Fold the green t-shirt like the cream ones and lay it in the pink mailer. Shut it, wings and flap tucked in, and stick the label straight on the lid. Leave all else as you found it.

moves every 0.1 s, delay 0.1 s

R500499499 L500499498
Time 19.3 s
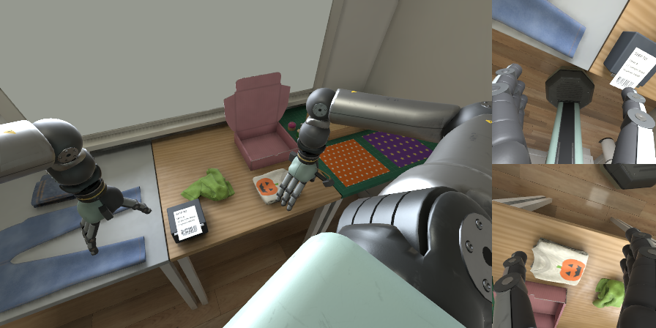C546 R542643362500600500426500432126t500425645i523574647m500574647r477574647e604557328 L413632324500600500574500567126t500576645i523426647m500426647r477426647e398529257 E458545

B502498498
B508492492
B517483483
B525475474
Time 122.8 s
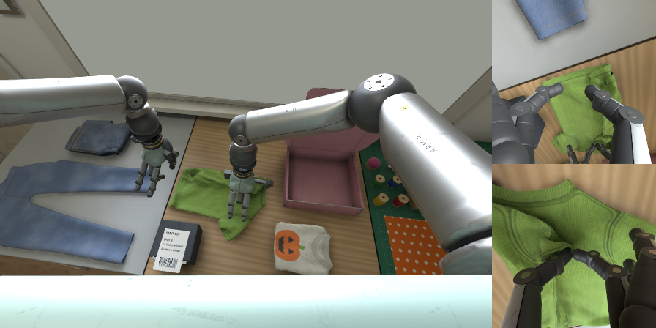C558 R495676329498599489481488403000t500488644i523577645m500505644r477577645e557563322 L431658346497600496553505584028t500524645i523397629m500478647r477405635e387550305 E500557

hold
R501499497i500501500 L501500496500501500500m500501500r500493494
R501500496t500508497i500507497m500491497r500507497 L501502494500502500500t500499500r500496496
R500500496t500501499i500514492m500501500r500514492 L502503493r500497497
R500499496t500498500i500518489m500507502r500520487 L502502493500502500500r500496496
R500499496t500493500m500512502 L502502492r500497497
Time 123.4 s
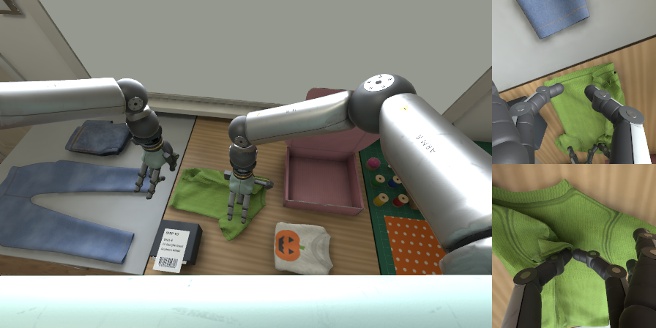C558 R494676328497599489481488403000t500488644i523584642m500506644r477584642e557563321 L431659345497600496555505583027t500523645i523397629m500479647r477404634e387551304 E500557

R501499496t500496501i500512491m500507502r500510493 L502503492500502500500
R501499496t500495501m500506501 L503503492501502500500
R501499496i500505496r500504497 L503503491501502500500
R500499496t500494500m500505500r500503498 L503504490500503500500r500495496
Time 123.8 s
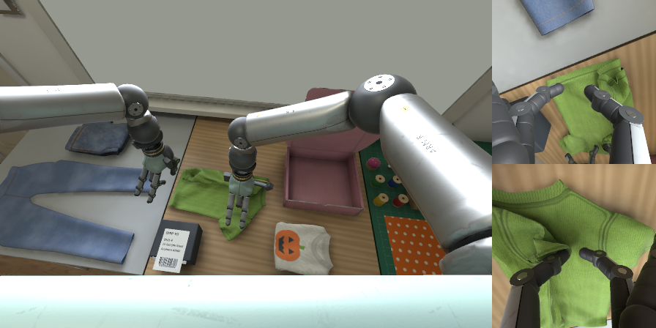C558 R494676327497599489481488403013t500484645i523600631m500515646r477600631e557563321 L432660342497600496558504582026t500523645i523397629m500479647r477405635e386552304 E500557

R500498496t500493500m500506500 L503504490500503500500
R500491496t500495500 L503504490500503500500
R501484496 L503504490500503500500r500496496
R500483495 L503504489r500497497
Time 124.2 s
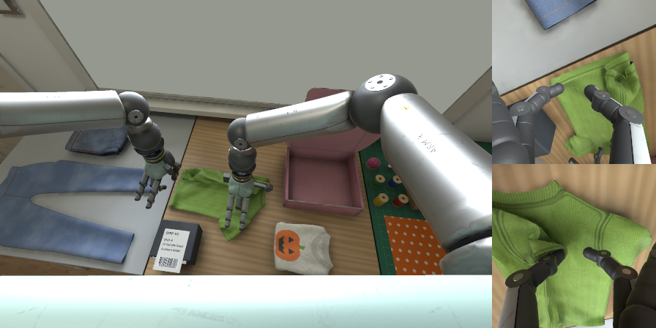C558 R494674326498599489481488403025t500478645i523602630m500521647r477603629e558562322 L433663338497600497561504579026t500523645i523397629m500479647r477401632e385553303 E500557

R499485492 L503504489501502500500r500496497
R497488488501500499500 L502504490501503500500r500497498
R495491484503500499500 L502505490500503499500r500497497
R492493479503500499500e491495501 L502505490500503500500
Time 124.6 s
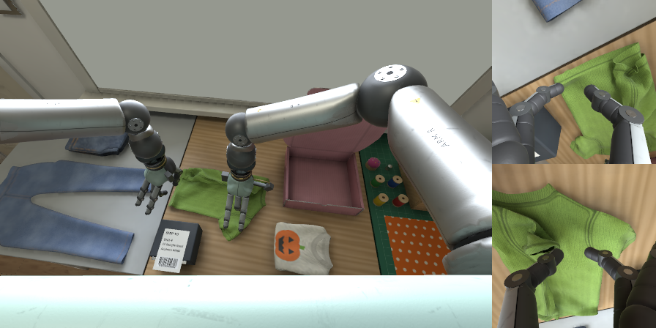C558 R493668323498599489481489402027t500477645i523602630m500522647r477603629e559559322 L434665334497600497564504577026t500523645i523397629m500479647r477399630e384554302 E500557

R490494475503500499500 L503504490500503500500r500498498e501500501
R490495473504500499500 L504503490500503500500e501500501
R490496472504500500500 L503503491
R492500474 L502504491500502500500
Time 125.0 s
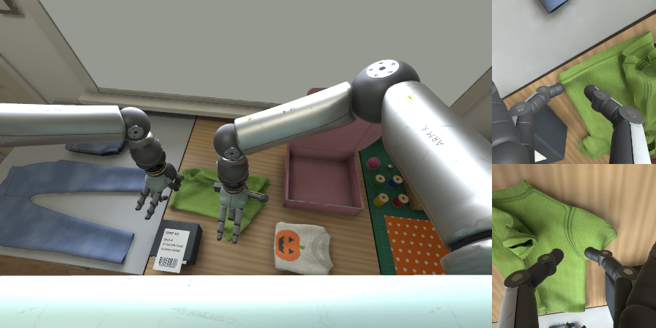C558 R489665313499600495481495402027t500477645i523602630m500522647r477603629e554557322 L435667330498600498567503574026t500523645i523397629m500479647r477400631e383555301 E500557

R494502478501500500500 L502503492500502500500
R496505481 L503503493500502500500
R497508482 L503503493501502500500
R498509483 L502502493501502500500
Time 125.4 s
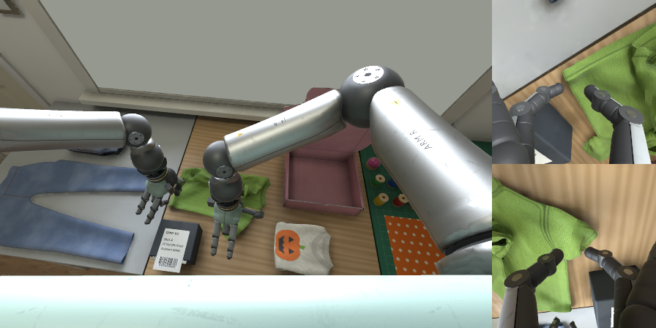C558 R486666303499600497481497402027t500477645i523602630m500522647r477603629e550560322 L435669327498600497569503572026t500523645i523397629m500479647r477399631e383556301 E500557

R499509486 L502502493500502500500
R499506490
hold
hold
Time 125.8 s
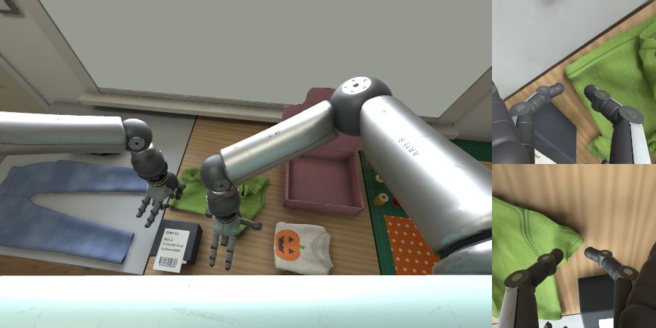C558 R485670298499600497481497402027t500477645i523602630m500522647r477603629e547564321 L436670325498600498571503570026t500523645i523397629m500479647r477399631e383557301 E500557

hold
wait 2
R501499500
hold
hold
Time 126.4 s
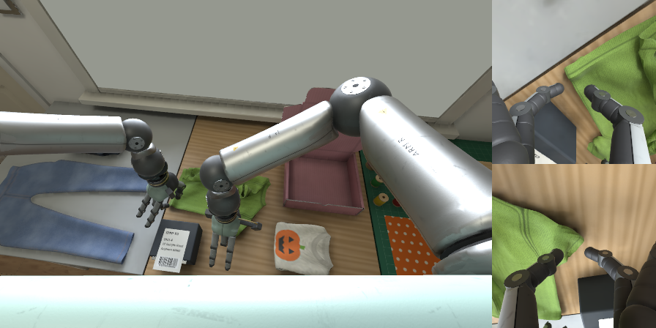C558 R485670298499600497481497402027t500477645i523602630m500522647r477603629e547564321 L436670325498600498571503570026t500523645i523397629m500479647r477399631e383557301 E500557

hold
R502496503500496500500t500501500m500499500
R503492506500491500500
R503491507500489500500
R503492506500489500500
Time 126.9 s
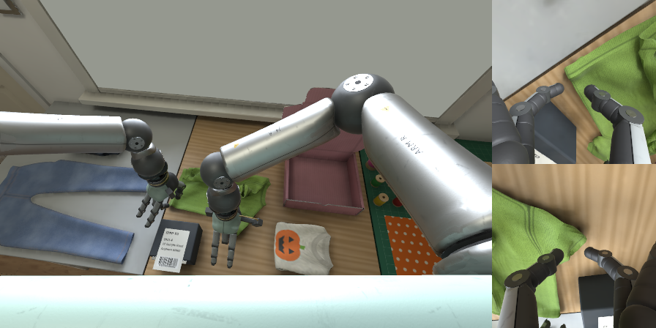C558 R486668300500600497487497401026t500477645i523602630m500521647r477603629e548562321 L436670325498600498571503570026t500523645i523397629m500479647r477399631e383557301 E500557

R504491507500489500500
R504491508499488500500
R504492508499488500500
R504492509500488500500
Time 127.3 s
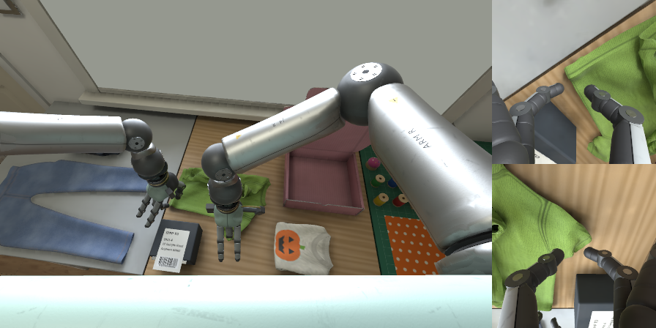C558 R487665303500600496504496400026t500478645i523602630m500521647r477603629e549558322 L436670325498600498571503570026t500523645i523397629m500479647r477399631e383557301 E500557

R504492509500487500500
R504493510500486500500
R504495510499485500500
R504496511499485500500
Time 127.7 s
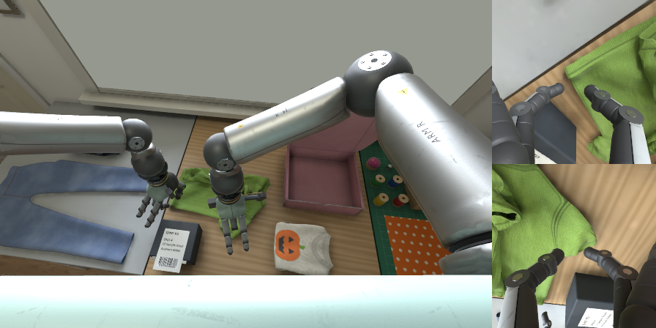C558 R488662307501600496524496403026t500478645i523602630m500521647r477603629e550553323 L436670325498600498571503570026t500523645i523397629m500479647r477399631e383557301 E500557

R504497512500485500500
R505499512500484500500
R506499512500483499500e496490500
R506499513500483499500
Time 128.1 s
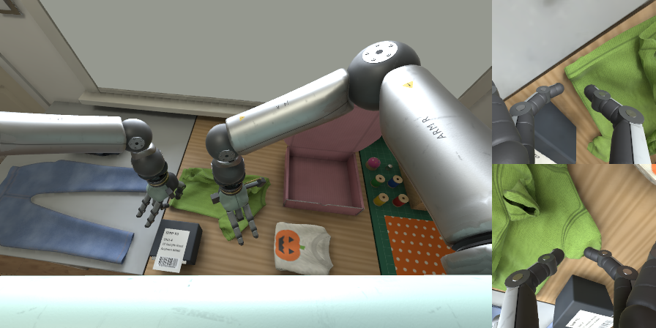C558 R490661313502600495546495411026t500478645i523602630m500521647r477603629e551550323 L436670325498600498571503570026t500523645i523397629m500479647r477399631e383557301 E500557

R505499513500483500500
R506499513500483500500
R506499513500483500500
R506500513500483500500
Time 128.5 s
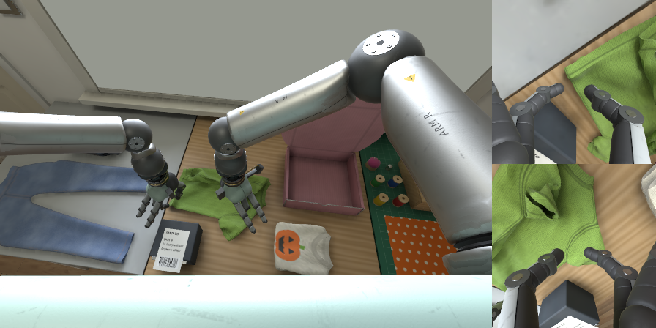C558 R492661319504600496567494426026t500478645i523602630m500521647r477603629e550546323 L436670325498600498571503570026t500523645i523397629m500479647r477399631e383557301 E500557

R506500514500484500500
R506500514500484499500
R505500512500484499500
R505500513500484500500
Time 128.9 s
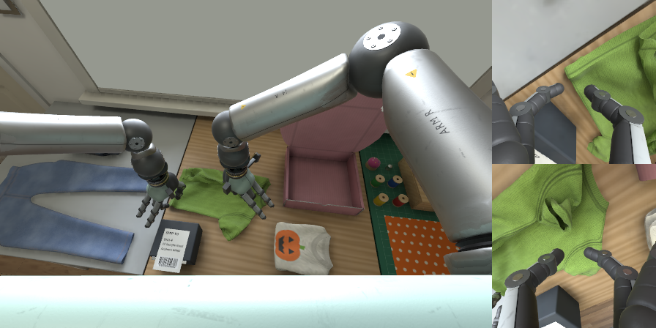C558 R494662325506600497583493445026t500478645i523602630m500521647r477603629e549544323 L436670325498600498571503570026t500523645i523397629m500479647r477399631e383557301 E500557

R505500513500485500500
R504499513500486500500
R504500512500487500500
R504500512500488500500
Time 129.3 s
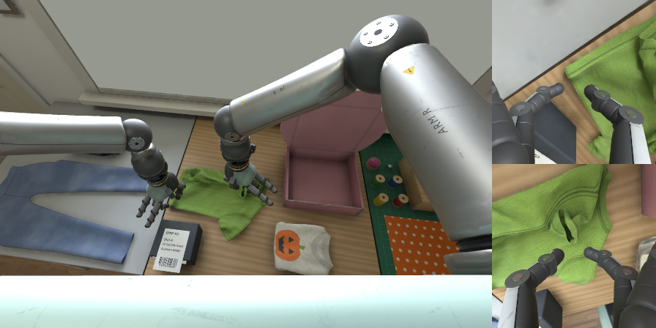C558 R496662331507600498594492466026t500478645i523602630m500521647r477603629e547542323 L436670325498600498571503570026t500523645i523397629m500479647r477399631e383557300 E500557

R504500511500488499500
R503502511500489500500
R502510511500493500500
R503519511e498522500 Le502501501
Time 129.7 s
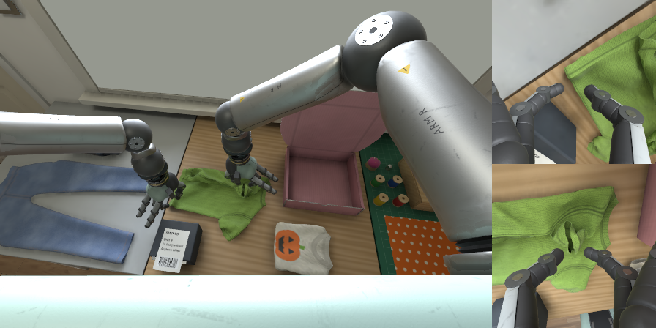C558 R497663337508600498598492484026t500478645i523602630m500521647r477603629e546541322 L436670325498600498571503570026t500523645i523397629m500479647r477399631e383557301 E500557

R503524506e499528500
R503524502e499526499
R501514499e499517499
R501504498
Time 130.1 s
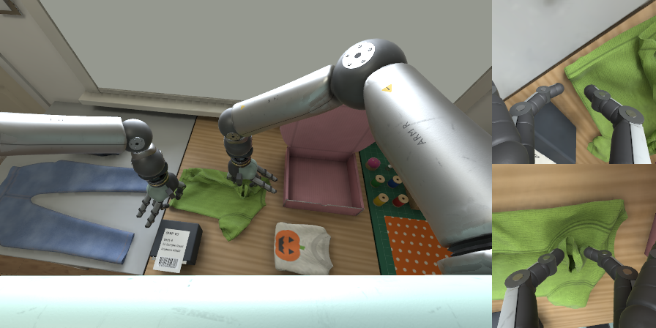C558 R497672340508600498599492486026t500478645i523602630m500521647r477603629e545550322 L436670325498600498571503570026t500523645i523397629m500479647r477399631e383557300 E500557

R501499499
hold
hold
hold
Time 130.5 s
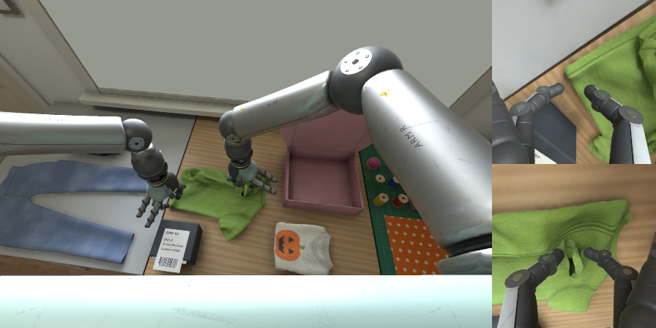C558 R497673340508600499599492485026t500478645i523602630m500521647r477603629e545552322 L436670325498600498571503570026t500523645i523397629m500479647r477399631e383557300 E500557

R501500501t500502500m500498500
R501500502t500503499m500497499
R501500503t500507498i500499501m500490497r500498502
R501499503t500503500i500501499m500498500r500500499
R501499501t500502500i500501499m500498500r500500499
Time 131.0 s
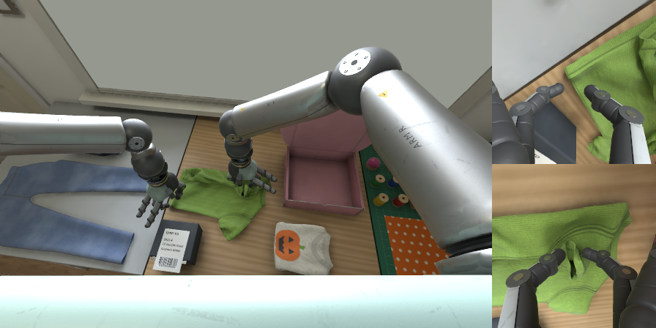C558 R497674341508600499599492485019t500480644i523602630m500517645r477602630e545552322 L436670325498600498571503570026t500523645i523397629m500479647r477399631e383557300 E500557

Rt500506498i500498501m500492497r500498501
Rt500501501i500501499m500499501r500503497
Rt500501500m500500501r500504496
Rt500504499i500502498m500495499r500503497
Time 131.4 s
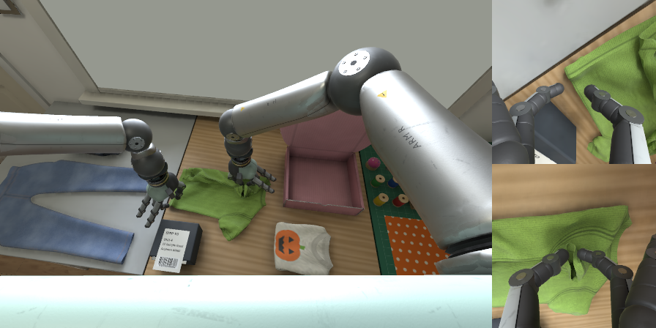C558 R497674341508600499599492485009t500485644i523599633m500511644r477597634e545552322 L436670325498600498571503570026t500523645i523397629m500479647r477399631e383557300 E500557

Rt500510496i500497502m500485494r500499501
Rt500510496i500494505m500485494r500496503
Rt500509497i500494504m500489495r500495503
Rt500507498i500496503m500492497r500495504
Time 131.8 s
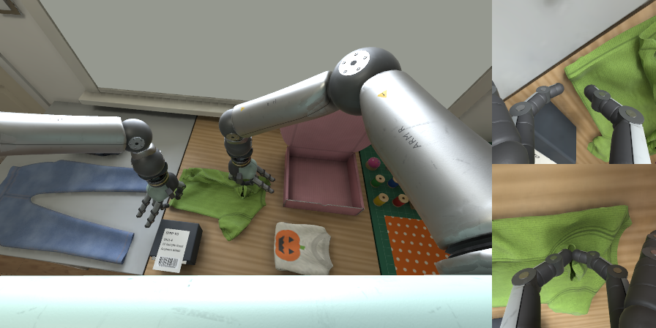C558 R497674341508600499599492485000t500490642i523594636m500504642r477595635e545552322 L436670325498600498571503570026t500523645i523397629m500479647r477399631e383557300 E500557

Rt500508498r500493504
Ri500495503m500491496r500493504
Rt500508497i500498501m500490495
Rt500508497i500499501m500489495r500494503
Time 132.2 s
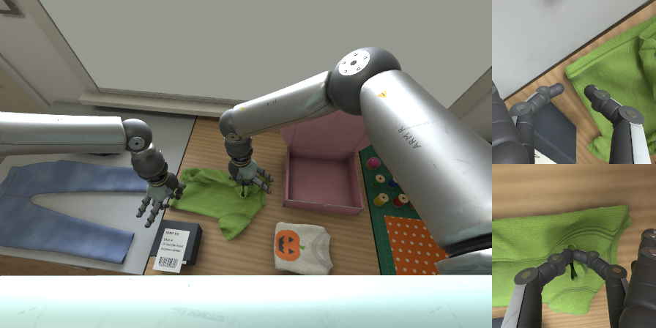C558 R497674341508600499599492485000t500491643i523588641m500504643r477585641e545552322 L436670325498600498571503570026t500523645i523397629m500479647r477399631e383557300 E500557

Ri500497502r500494503
Ri500497502r500494503
R502498497500504500500i500499501m500488495r500496502
R503497496500509500500t500509497r500497501
R504497495500512500500t500509496
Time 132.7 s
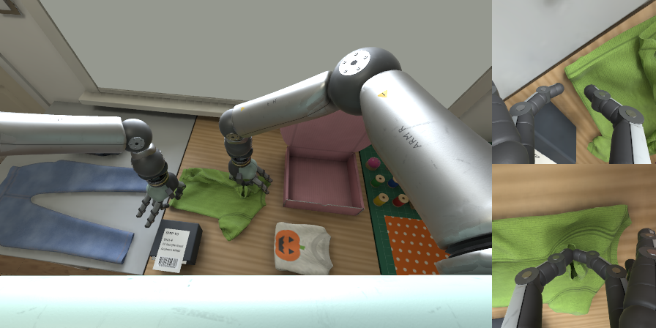C558 R498673341508600498598492483000t500491643i523586642m500504643r477579645e545552322 L436670325498600498571503570026t500523645i523397629m500479647r477399631e383557300 E500557

R503497494500512500500i500502499
R503496494500512499500t500510496m500487494
R503497494500513499500
R503497494500514500500
